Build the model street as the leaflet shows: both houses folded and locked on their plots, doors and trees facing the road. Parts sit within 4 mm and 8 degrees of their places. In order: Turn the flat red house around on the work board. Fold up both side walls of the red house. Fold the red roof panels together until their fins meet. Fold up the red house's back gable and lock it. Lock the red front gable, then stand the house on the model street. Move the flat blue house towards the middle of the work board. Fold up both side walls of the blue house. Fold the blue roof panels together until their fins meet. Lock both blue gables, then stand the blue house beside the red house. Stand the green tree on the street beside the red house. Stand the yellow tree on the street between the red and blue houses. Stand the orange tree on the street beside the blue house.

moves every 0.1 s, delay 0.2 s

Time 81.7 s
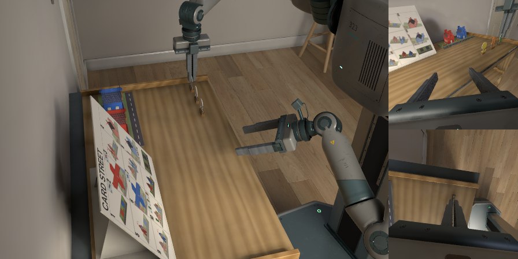C538 R500710598500600500598500521001e556623659 L536708504414542528531500595100e621716413

R501496500
R501490500
R501485499
R501483498
R497482492
R491481483
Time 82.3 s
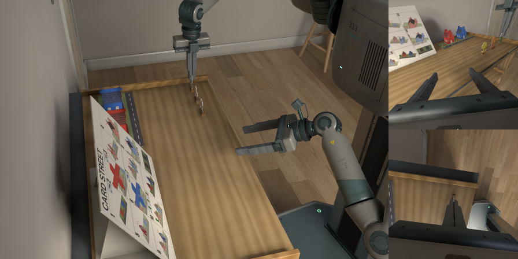C538 R500708598500600500598500521001e556623659 L536708504414542528531500595100e621716413

R483483470
R475488457e459511474
R469493448e451513465
R466496444e448512459
R465497443
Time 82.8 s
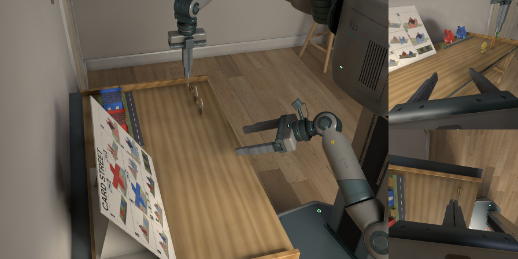C538 R493701588500600500598500521001e544626651 L536708504414542528531500595100e621716413

R465497442
R466498442
R466498442
R466498442
R465498442
